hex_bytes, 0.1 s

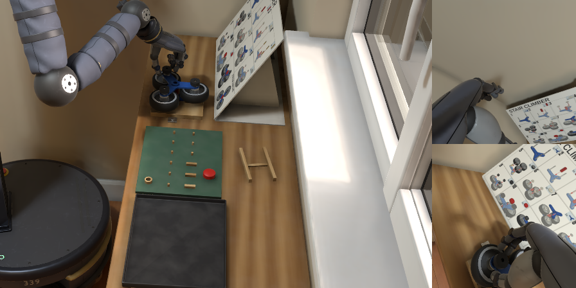R -59 976 1529, 1 100 0, 83 0 56, 35, tips 15 22 124, 24 72 125, 7 71 125, -10 41 65, -22 39 58. L 102 502 1654, 0 100 0, -97 0 -24, 96, tips 15 12 123, 21 -106 124, 4 -106 125, -13 -107 122, -28 -104 102. Camera 1815, 5 63 78, 100 -8 0

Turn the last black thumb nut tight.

8067FD7FD8007F758EA258008008008008008008008008008008008008008008007FF800800800800800000800800800800800800800800800800800800800800800
